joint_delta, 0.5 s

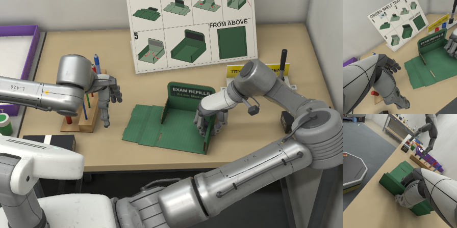R joints 33 109 -57 98 -29 60 87, 450 -480 21, 1 3 -100, 32 95 3, 5, tips 18 45 133, 25 67 136, 6 65 136, -13 62 130. L joints 109 25 -81 110 74 -68 98, 517 -212 117, -15 -13 -98, -93 35 10, 92, tips 10 2 134, 25 -105 135, 7 -106 135, -11 -106 132. Torso joints 560. Base. Camera -530 -152 1107, 70 -15 -70, -24 -97 -3

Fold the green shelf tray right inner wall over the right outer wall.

R500494501478497523480495t504519492i499489497m500493497r501494497 L457496469524447507526512t499508499i500493499m500494500r500492500 B500500500
